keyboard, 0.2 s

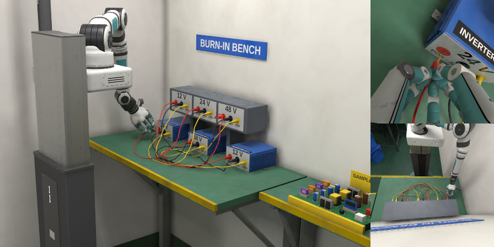R -176 699 2549, 52 76 39, 38 20 -90, 7, tips 0 -12 145, 9 -4 145, 6 8 145, -5 11 146, -11 -6 145. Base. Camera 752, 0 25 97, 100 -1 0

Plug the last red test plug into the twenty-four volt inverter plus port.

> d3 r1 w4 e1 x7
